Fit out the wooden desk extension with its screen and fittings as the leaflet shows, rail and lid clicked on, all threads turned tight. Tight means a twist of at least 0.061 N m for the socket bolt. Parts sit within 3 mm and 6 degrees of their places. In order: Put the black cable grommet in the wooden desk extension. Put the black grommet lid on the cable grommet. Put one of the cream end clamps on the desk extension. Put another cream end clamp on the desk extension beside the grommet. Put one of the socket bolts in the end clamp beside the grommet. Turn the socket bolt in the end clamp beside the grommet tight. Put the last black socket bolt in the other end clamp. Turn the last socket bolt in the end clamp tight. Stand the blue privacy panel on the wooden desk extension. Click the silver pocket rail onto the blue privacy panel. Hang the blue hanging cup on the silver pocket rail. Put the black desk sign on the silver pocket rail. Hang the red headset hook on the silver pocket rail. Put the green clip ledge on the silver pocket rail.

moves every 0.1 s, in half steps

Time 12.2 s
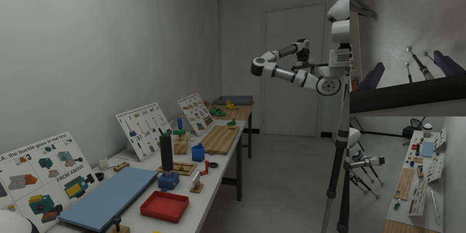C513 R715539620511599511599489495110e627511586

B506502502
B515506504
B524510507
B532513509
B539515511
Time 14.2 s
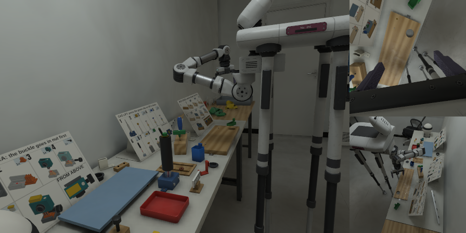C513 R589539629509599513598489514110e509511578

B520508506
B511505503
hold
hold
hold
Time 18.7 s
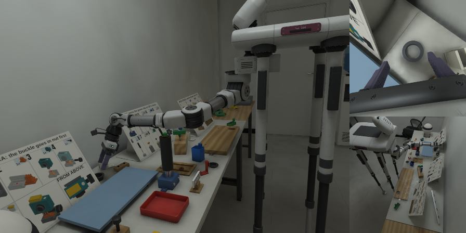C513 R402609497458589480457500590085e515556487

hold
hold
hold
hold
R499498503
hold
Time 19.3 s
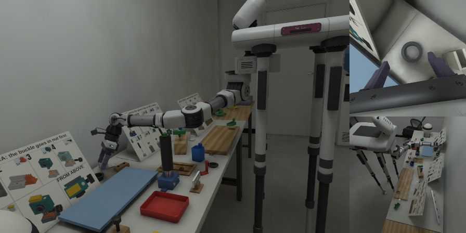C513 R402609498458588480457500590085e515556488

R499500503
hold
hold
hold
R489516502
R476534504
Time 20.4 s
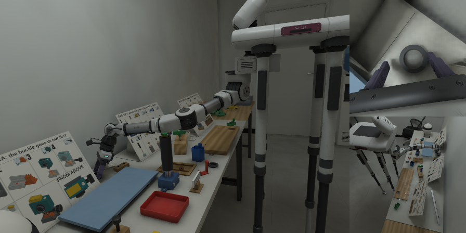C513 R394622498458588480457500590085e508560498

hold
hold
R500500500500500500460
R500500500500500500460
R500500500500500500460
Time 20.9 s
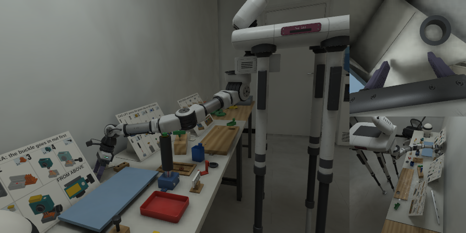C513 R394622498458588480457500590085e508560498

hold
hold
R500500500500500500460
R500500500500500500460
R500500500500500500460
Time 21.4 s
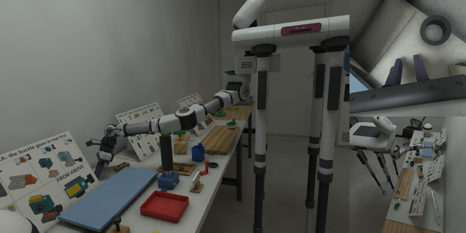C513 R394622497458588480457500590019e508560498

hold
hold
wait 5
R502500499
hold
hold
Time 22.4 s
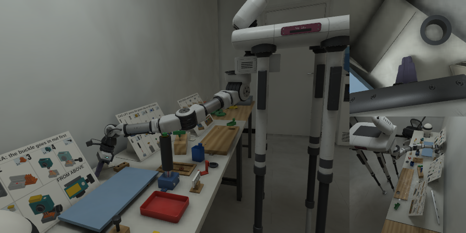C513 R394622497458588480457500590000e509561498

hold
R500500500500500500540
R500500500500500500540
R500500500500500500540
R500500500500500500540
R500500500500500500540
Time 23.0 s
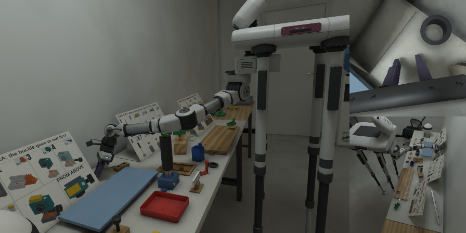C513 R394622497458588480457500590041e509561498

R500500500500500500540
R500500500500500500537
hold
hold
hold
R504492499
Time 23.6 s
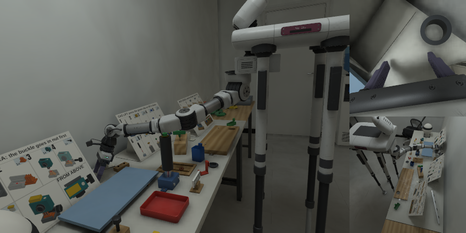C513 R394622497458588480457500590085e509561498

R513476501
R521462503
R525458505
R524458503
R522460504
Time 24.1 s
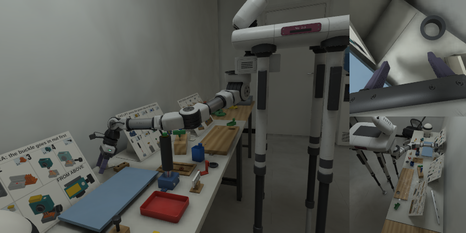C513 R399613498457588479457500590085e513557490

R517470503
R508486502
hold
hold
hold
R497494507
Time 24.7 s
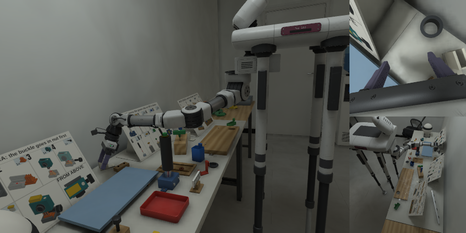C513 R402609498458588480457500590085e515556488

R495492513
R490506509
R488522501
R492518498
R496506498
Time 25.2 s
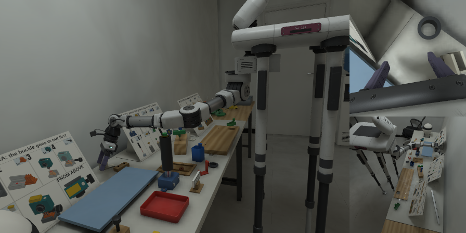C513 R400611500458588480457500590085e513557490

hold
hold
R485486510499510506500
R467476520496520512500
R448482530493536519500
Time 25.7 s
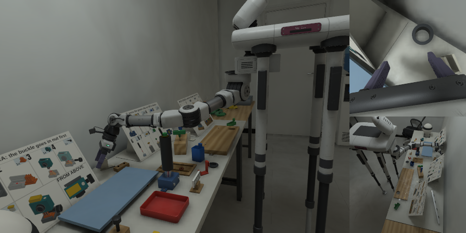C513 R396609502453586482463500593085e512556491

R435498536492546524500
R438518530494540523500
R450530515497526517500
R470522506500512510500
R489508502501504504500
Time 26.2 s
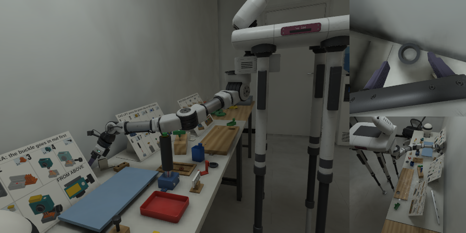C513 R382612508436576494491500600085e510560496

R500500500
hold
R497502499
R487514502
R477526501
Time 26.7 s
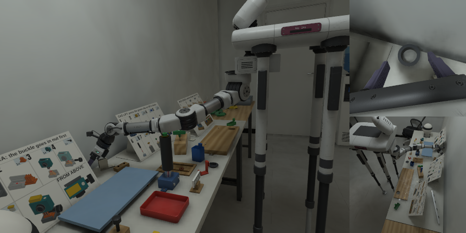C513 R381613508435576495492500600085e509561498

R471532500
R469532497
R473528496
R482522498
R490512500
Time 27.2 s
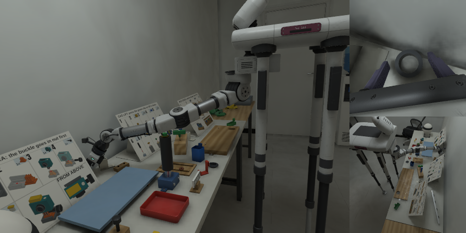C513 R374622508436576495492499600085e501562512

hold
hold
R500500500500500500460
R500500500499500498460
R500500500500500500460
hold
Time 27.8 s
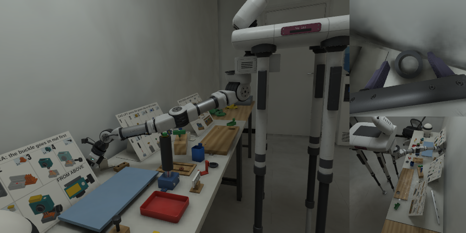C513 R374622508436576495492500600078e501561514

R499500498500500500460
R498500501500500500460
R500500500500500500490
R502500499500500500490
R500500500500500500490
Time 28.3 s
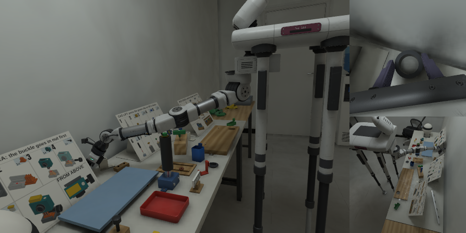C513 R374622507436576495492500600060e501561514

hold
hold
hold
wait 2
R508472504500502500500
R519440511500504500500
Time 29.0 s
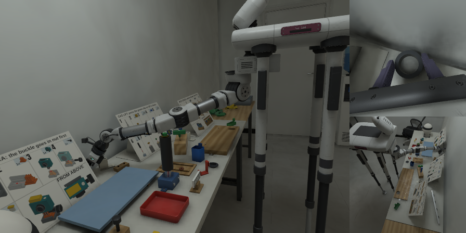C513 R374620508436576495492500600060e502561511

R539422519502506499500
R559420530502510499500
R571414537502512499500
R576410541502514499500
R578408544502516499500
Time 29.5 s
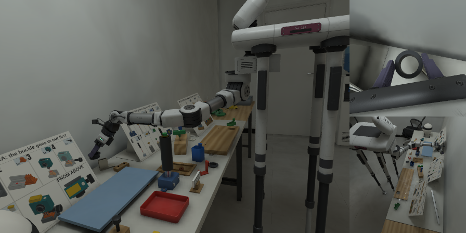C513 R387600515435576500499500600060e515555488

R580408543502516499500
R582412546499516498500
R582414551499516498500e539476461
R585422558502518499500e534476468
R589430563502518499500e531476472
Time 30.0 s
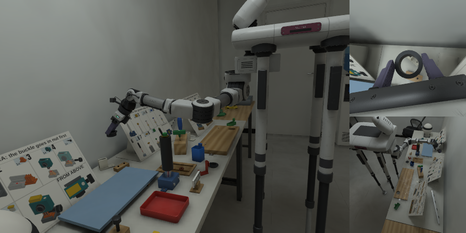C513 R412574528436576510516500599060e526547475

R591442571501518497500
R593452580501518497500
R591468585502518499500
R592480590502518499500
R593490594500518500500
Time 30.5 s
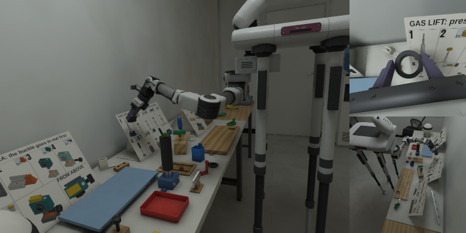C513 R437563549439576521531500595060e531543471

R592494597500518500500
R589498599502518499500
R583502601501516497500
R576506606499516498500
R569508610500516500500
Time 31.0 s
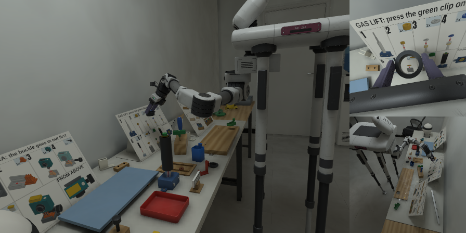C513 R460563576443576529545500589060e524541476

R554510616500516500500
R536516621500514500500
R519518610500512500500
R510516590502510499500
R504510555
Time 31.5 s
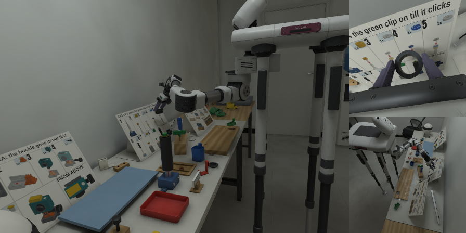C513 R469567603446577535555500583060e508539495

hold
R499500503
hold
hold
B497502500
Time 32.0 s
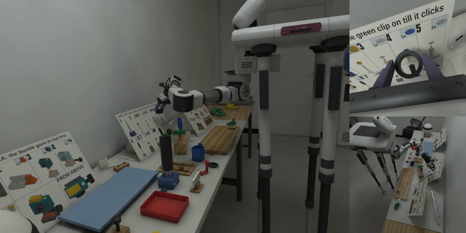C513 R469568608447576537556499583060e506540497

B492506500
B486512500
B480519499
B473525499
B468529499
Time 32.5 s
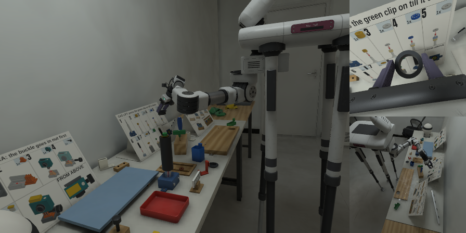C513 R475568596447577537556499583060e511540487

B463533499
B460536499
B457539499
B455541499
B454542499
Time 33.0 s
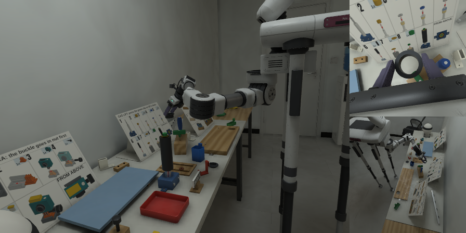C513 R488568568447576537557499582060e523540460

B454542499
B455541499
B457539499
B460536499
B464533499
